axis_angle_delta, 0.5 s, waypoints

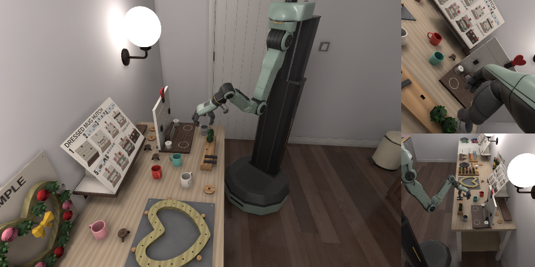R 535 -157 191, -17 -17 -97, 70 -71 0, 56, tips 19 19 149, 30 94 150, 9 94 150, -13 48 79. Base. Camera 1325 604 896, -58 -58 -58, -71 71 -1

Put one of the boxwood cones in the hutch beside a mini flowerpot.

position: -6.6 0.0 -6.5; rotation: -0.55 0.74 0.40 4.4; gripper: 5.6; thumb: 0.0 0.0 0.0; index: 0.0 0.0 0.0; middle: 0.0 0.0 0.0; ring: 0.0 0.0 0.0
base: 0.0 0.0 0.0
